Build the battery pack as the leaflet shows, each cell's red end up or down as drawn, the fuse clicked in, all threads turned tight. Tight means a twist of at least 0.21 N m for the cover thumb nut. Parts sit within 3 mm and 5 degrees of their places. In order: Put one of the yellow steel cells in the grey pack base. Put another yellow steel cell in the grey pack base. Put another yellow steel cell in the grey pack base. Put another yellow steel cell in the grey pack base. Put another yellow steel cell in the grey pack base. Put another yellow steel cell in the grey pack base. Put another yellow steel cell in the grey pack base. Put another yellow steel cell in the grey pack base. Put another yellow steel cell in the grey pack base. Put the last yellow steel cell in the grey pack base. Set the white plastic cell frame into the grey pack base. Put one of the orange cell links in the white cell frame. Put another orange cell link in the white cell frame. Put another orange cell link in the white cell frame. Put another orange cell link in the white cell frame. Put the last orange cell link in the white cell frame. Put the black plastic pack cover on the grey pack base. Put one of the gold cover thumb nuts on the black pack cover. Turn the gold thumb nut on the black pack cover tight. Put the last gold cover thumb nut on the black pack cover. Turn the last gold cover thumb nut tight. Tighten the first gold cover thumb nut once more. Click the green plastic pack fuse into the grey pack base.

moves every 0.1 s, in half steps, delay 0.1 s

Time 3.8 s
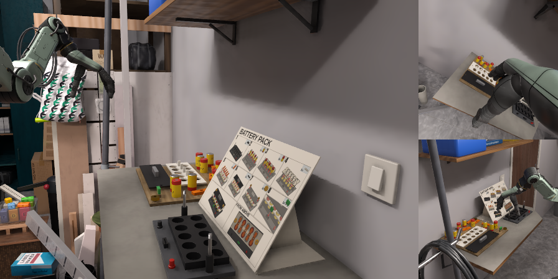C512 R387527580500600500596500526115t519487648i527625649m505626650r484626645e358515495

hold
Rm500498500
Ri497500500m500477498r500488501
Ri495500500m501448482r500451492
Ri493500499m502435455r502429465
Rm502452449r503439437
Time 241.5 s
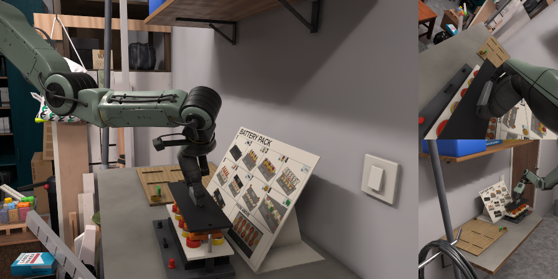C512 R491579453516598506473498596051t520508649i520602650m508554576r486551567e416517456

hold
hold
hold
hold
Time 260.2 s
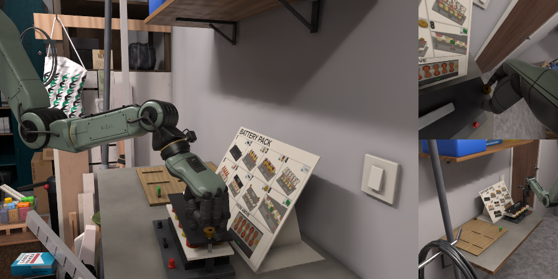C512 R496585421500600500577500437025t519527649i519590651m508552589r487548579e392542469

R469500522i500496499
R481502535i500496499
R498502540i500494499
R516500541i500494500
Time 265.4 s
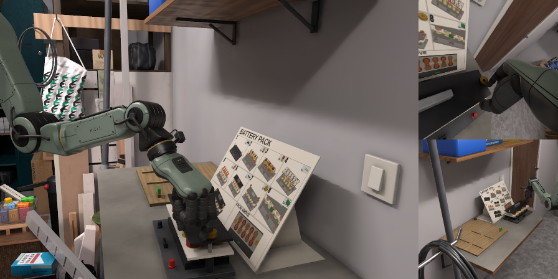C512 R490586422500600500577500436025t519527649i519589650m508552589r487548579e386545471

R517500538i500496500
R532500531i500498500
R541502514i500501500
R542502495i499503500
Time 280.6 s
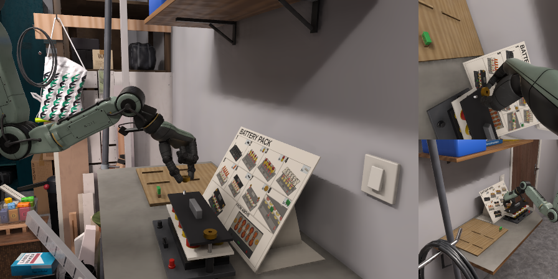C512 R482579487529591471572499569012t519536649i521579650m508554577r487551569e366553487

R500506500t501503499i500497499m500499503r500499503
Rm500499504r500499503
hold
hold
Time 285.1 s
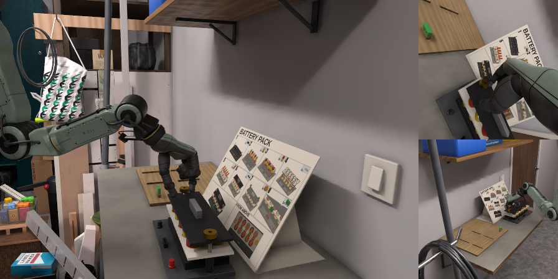C512 R481585478520595477574500567026t520527649i519589650m508554588r487549580e369552483

R467498493510470513500m500499501
R471500512508470514500i501495500
R482502526507470512500i500499500m500500501
R502502532507470512500
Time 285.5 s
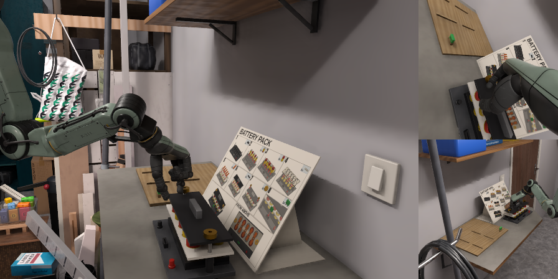C512 R475585475517598489557500582022t520526649i520583650m508552589r487549580e373551479

R520502532507470515500i499502500
R537500525507470515500i499506501
R551500514505470514500i498510501
R559500497504472512500i497513502
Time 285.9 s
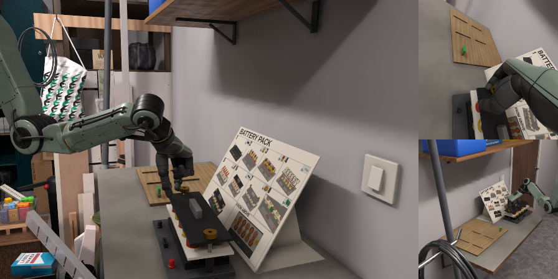C512 R476585482508600497536500593019t520526649i522576649m508553590r487549580e385546477

R561498481503476510500i496513501
R543500467502484509500i497503500
R517498459i499499499
R489496463i500496500
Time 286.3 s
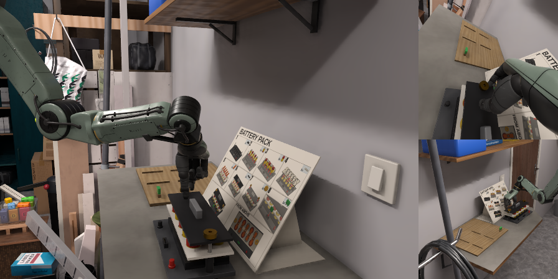C512 R486586479499600500517500598026t520527649i519591650m508553590r487549580e404535472

R474496472499500498500i501495500
R465500484i501494500
R457504500i501495499
R461504515
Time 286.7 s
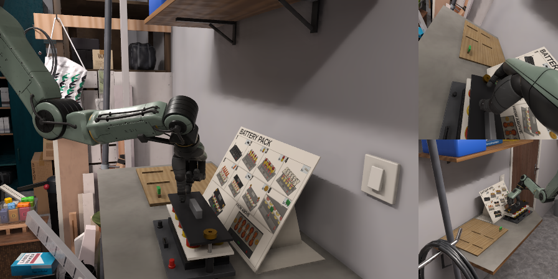C512 R483585472500600500518500598024t520526649i520585650m508553590r487549580e401535469

R470502530
R488500540i500501500
R506500541i499503501
R524502532i499505501
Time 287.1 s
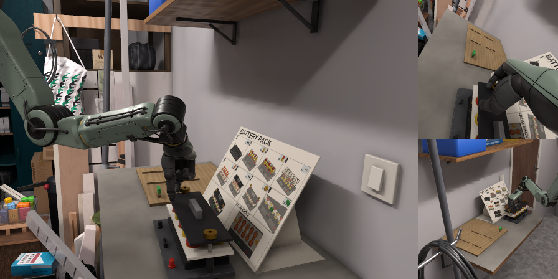C512 R476585478500600500517500599022t520526649i521581649m508553590r487549580e396540472

R537502519i498506501
R544500501i497506501
R543500484i498501500
R530500470i499498500
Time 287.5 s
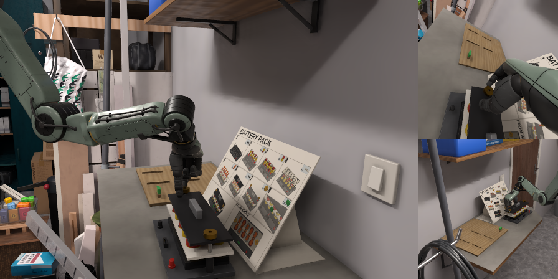C512 R482585482499600500516500599026t520526649i520590650m508553590r487549580e401537473

R512498460i500496500
R492498461
R476498468i500494499
R477500480i500495499
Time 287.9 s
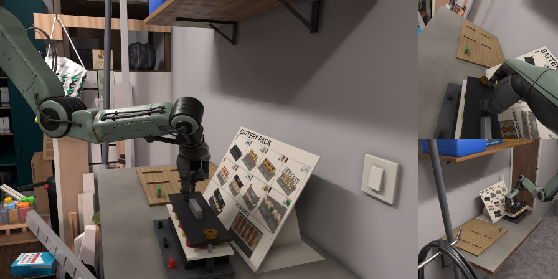C512 R486585475500600500517500599026t520526649i519589651m508553590r487549580e404534470

R484502492i500494499
hold
hold
Ri499500499
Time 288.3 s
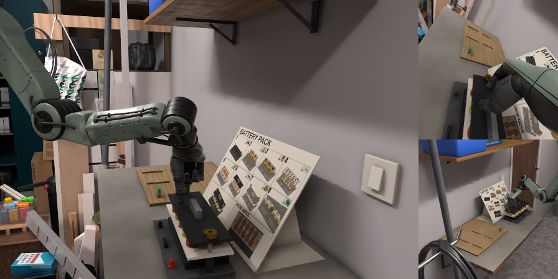C512 R483585472500600500517500599023t520526649i520584650m508553590r487549580e402535469

hold
Ri499501500
R490500503i499502501
R473498508
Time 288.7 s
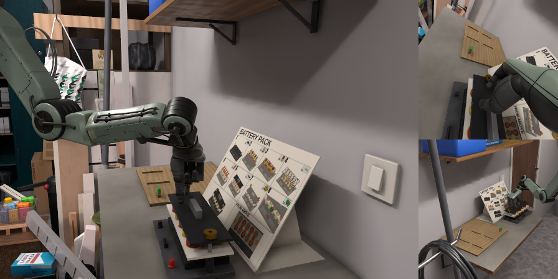C512 R483585472500600500517500599023t520526649i520583649m508553590r487549580e402535469

R468500517i500503501
R472502529
R487502538i499505500
R506502541i499506500
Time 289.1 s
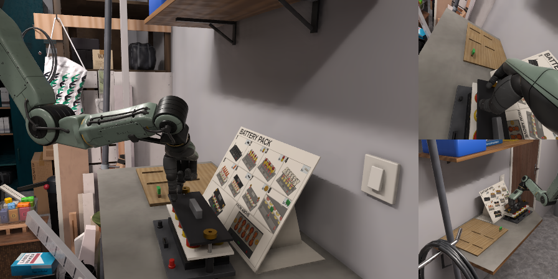C512 R477585475500600500517500599022t520526649i520582650m508553590r487549580e396539471

R524502534i498508501
R537500522i498509501
R545498503
R543500484i498502500
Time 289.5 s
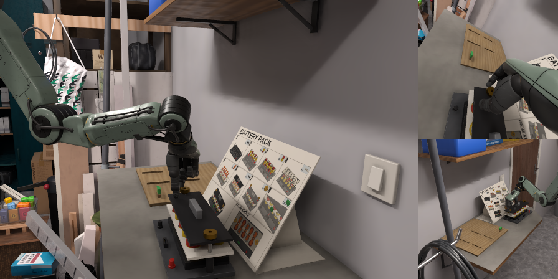C512 R480585483499600500516500599025t520526649i520589651m508553590r487549580e399538474

R528500471i499499500
R511498461i500497500
R492498463i501496499
R477500470i501494499
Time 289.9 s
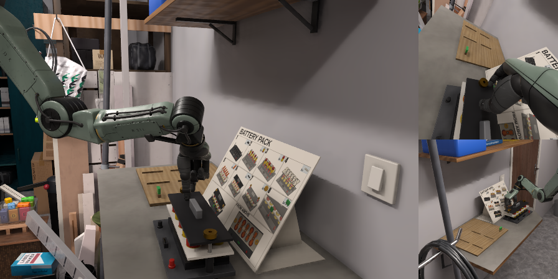C512 R487586477499600500517500599027t520526649i519592651m508553590r487549580e405534471

R467500483i501495499
R456502499i501495500
R459502516i500498500
R469502532
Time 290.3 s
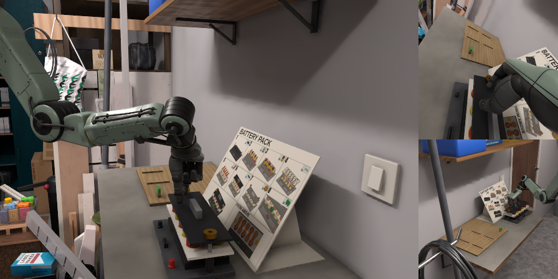C512 R481585472500600500518500598023t520526649i520583649m508553590r487549580e399537469

R489500539i499501500
R508502539
R524502532i499505501
R537500522i498508502
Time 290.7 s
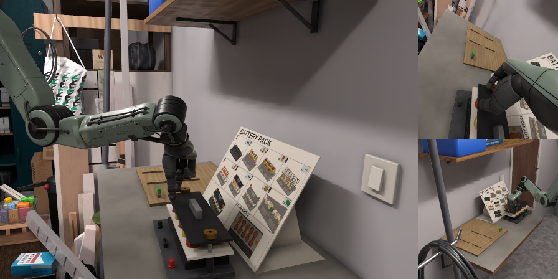C512 R477586480500600500517500599020t520526649i521579649m508553590r487549580e396540473

R546498504i497510502
R548500483i497505500
R531502468i498500499
R512498460i499498499
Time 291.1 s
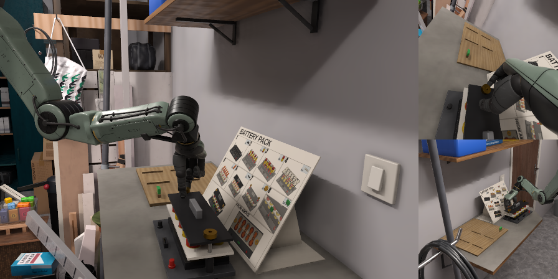C512 R485586481499600500516500599026t520526649i519590651m508553590r487549580e403536473

R493496462i500496499
R477498470i500496500
R465500481i500494500
R456502499i500495500
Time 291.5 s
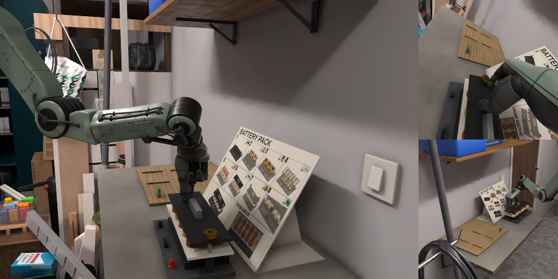C512 R485585473500600500517500598026t520526649i519589650m508553590r487549580e403534469

R459502516
R469502532
R488502540
R508502539i499503500
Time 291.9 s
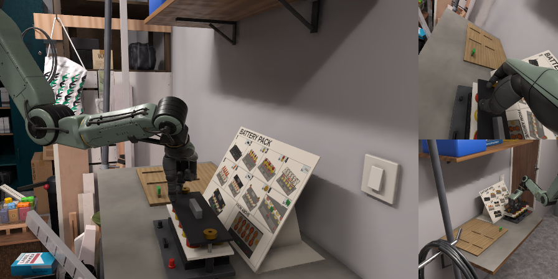C512 R477585475500600500517500598022t520526649i520582650m508553590r487549580e396539471

R526500533i498507500
R539500521i498509501
R546500504i496511501
R551500484i497505500
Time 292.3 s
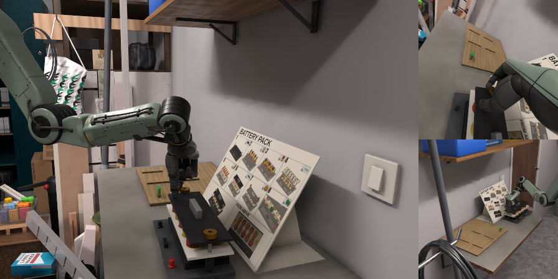C512 R479586482499600500516500599023t520526649i521585650m508553590r487549580e398539474

R532500470
R512498460i499498500
R492498463i500496500
R477498470i500495500
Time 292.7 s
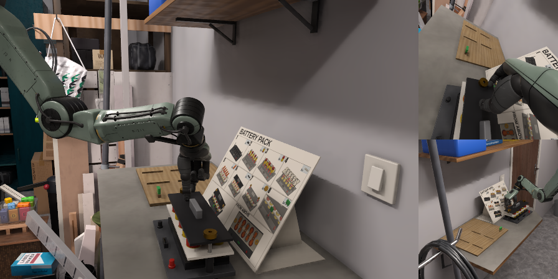C512 R487586477499600500517500599026t520526649i519590650m508553590r487549580e405534471

R465500481i500493500
R456502499i500494500
R459502516i500497500
R470500530
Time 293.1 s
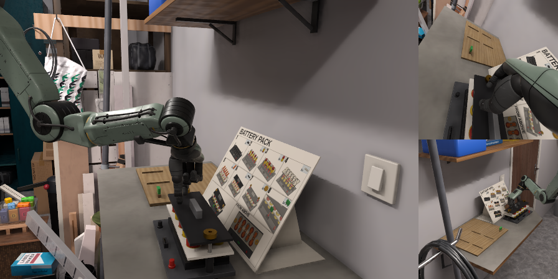C512 R481586472500600500518500598023t520526649i520583650m508553590r487549580e399537469

R489500539i500501500
R506502541i499503500
R523502533i499506500
R536500520i498508500
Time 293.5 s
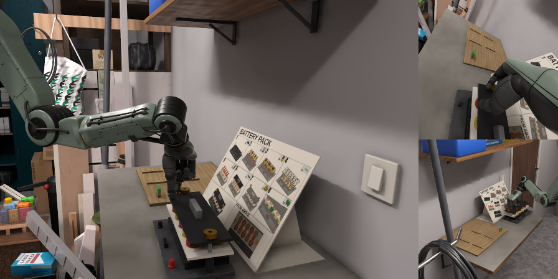C512 R477586480500600500517500599020t520526649i521579649m508553590r487549580e396540473

R548498503i497510501
R551500484i497505500
R532502480i498500500
R510498487i499498500
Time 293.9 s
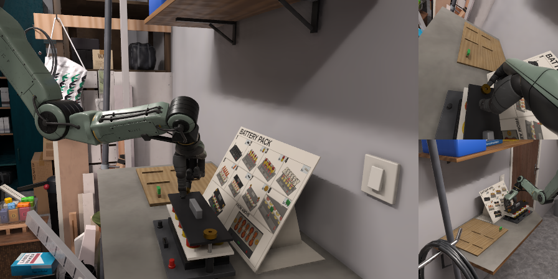C512 R485586481499600500516500599026t520526649i519590650m508553590r487549580e403535473

Ri500497500
Ri501496500
Ri501495500
Ri501494500
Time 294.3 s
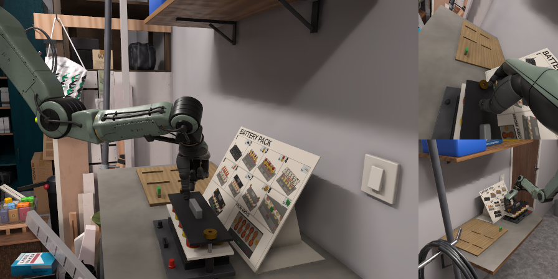C512 R486586480500600500517500599026t520526649i519590650m508553590r487549580e404534472

hold
R499500488i500495499
R499498473
R490498465i501493499
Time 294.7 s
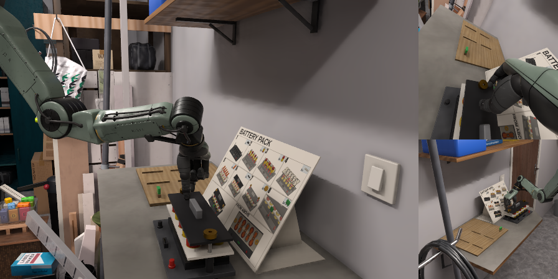C512 R486586479500600500517500599025t520526649i519589651m508553590r487549580e404534472

R477500467i501493499
R466500479i501493499
R456500496
R461500515i500501500
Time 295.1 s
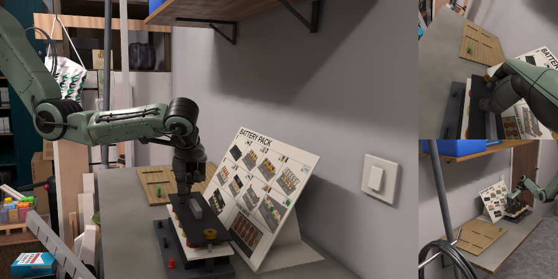C512 R483586473500600500517500598022t520526649i520582649m508553590r487549580e401536469

R475500530i500503501
R493502536i499504501
R508502537
R523502533i498508501
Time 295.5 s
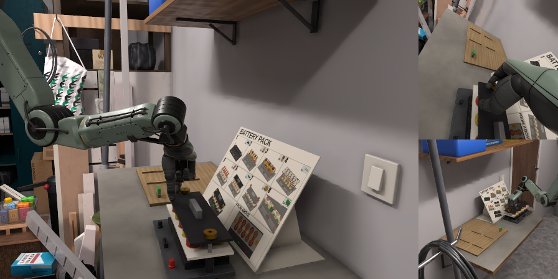C512 R477586478500600500517500599020t520526649i521579649m508553590r487549580e396540472

R537500522i498508501
R546500504i497509501
R545500483i498503500
R531500468
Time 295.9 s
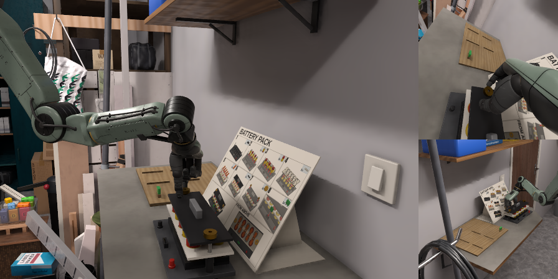C512 R482586483499600500516500599026t520526649i519590651m508553590r487549580e401537474

R512498460i499498499
R492496463i500497499
R475498471i500496499
R464500483i501493499
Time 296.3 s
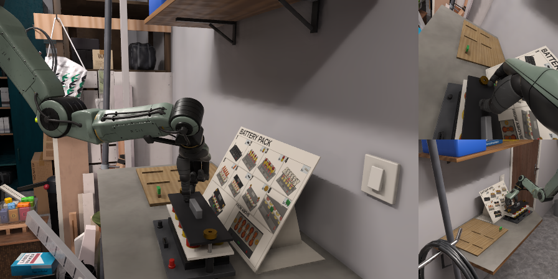C512 R486586475500600500517500599027t520526649i519592650m508553590r487549580e404534470

R456500499
R452500517i500498500
R453502531
R475502542i500501501
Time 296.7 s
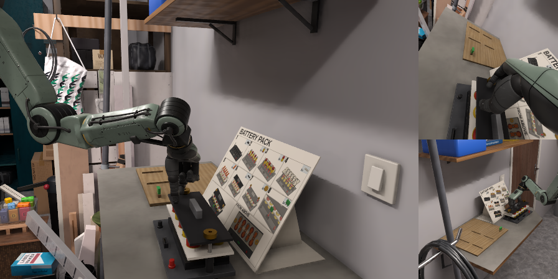C512 R478586474500600500517500598023t520526649i520584649m508553590r487549580e397539470

R504502550
R531500544
R548500529
R541500514
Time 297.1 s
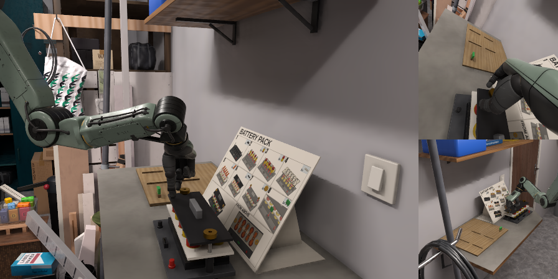C512 R478586483500600500517500599024t520526649i520586650m508553590r487549580e396541475

R519500505
R503498500
hold
hold
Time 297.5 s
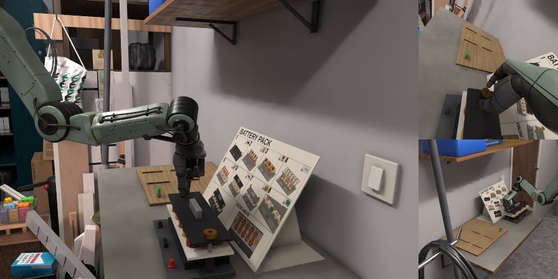C512 R483586485499600500517500599024t520526649i520586650m508553590r487549580e400537475

hold
Rt500501500i500498500
Rt500504500i500495500
Rt500508500i501494500
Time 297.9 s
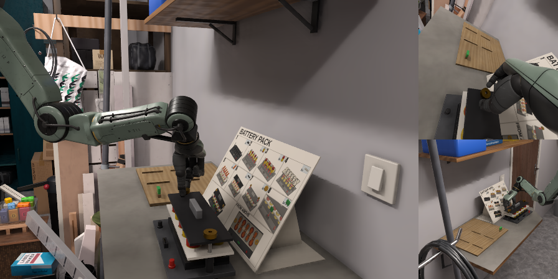C512 R483586485500600500517500599024t520526649i520586650m508553590r487549580e400538475

Rt500510500i501493500
Rt500505500i501493500
Rt500500499i500498500
Rt500510497i501488497m500500498r500500498
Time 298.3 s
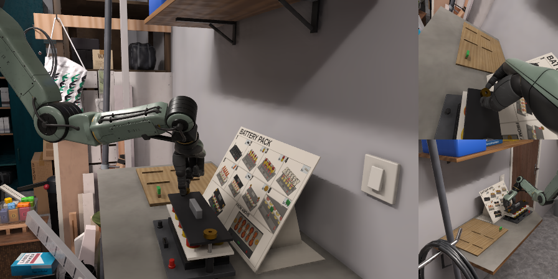C512 R483586485500600500517500599014t520533649i521579651m508553590r487549580e400538475

Rt502520494i503480493m500499496r500500496
Rt502523493i503478492
R499500498500508500500t502523493i504478492m500500496r500500496
R499502498500524500500t502523493m500500496r500500497
